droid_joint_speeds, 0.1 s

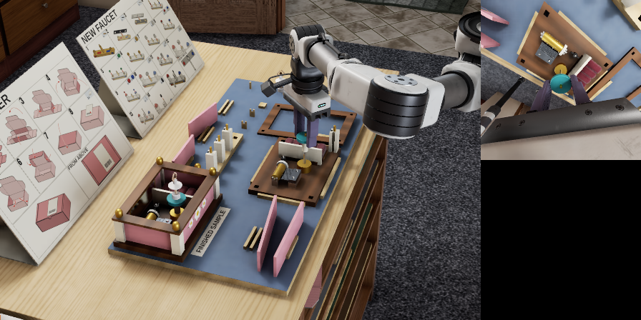R joints -86 105 89 133 -102 -80 -106, 570 112 115, 0 0 -100, 86 -51 0, 37. Torso joints 656. Base. Camera -72 1401 1060, 44 -69 -57, -86 -52 -2

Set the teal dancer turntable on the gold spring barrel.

[0.01, -0.01, 0.03, 0.00, 0.03, 0.02, 0.00, 0.70, 0.000, 0.000, 0.000, 0.00]
